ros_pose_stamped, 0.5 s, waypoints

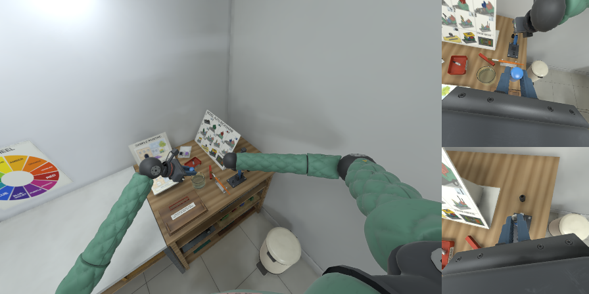R 774 -266 157, 47 -42 -78, -67 -74 0, 10. L 663 19 301, 28 -73 -62, -93 -36 0, 21. Base. Camera 145 -18 930, 72 -14 -68, -20 -98 0
right_pose: {position: {x: 0.7742, y: -0.2657, z: 0.1574}, orientation: {x: 0.880, y: -0.339, z: 0.312, w: 0.120}}
right_gripper: {position: 0.0098}
left_pose: {position: {x: 0.6627, y: 0.0190, z: 0.3013}, orientation: {x: 0.743, y: -0.509, z: 0.359, w: 0.246}}
left_gripper: {position: 0.0209}
base: {forward: 0.0000, left: 0.0000, turn_left: 0.000}

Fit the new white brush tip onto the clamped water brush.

right_pose: {position: {x: 0.7740, y: -0.2671, z: 0.1489}, orientation: {x: 0.879, y: -0.339, z: 0.312, w: 0.120}}
right_gripper: {position: 0.0071}
left_pose: {position: {x: 0.6622, y: 0.0193, z: 0.3015}, orientation: {x: 0.743, y: -0.509, z: 0.359, w: 0.246}}
left_gripper: {position: 0.0120}
base: {forward: 0.0005, left: 0.0005, turn_left: 0.000}
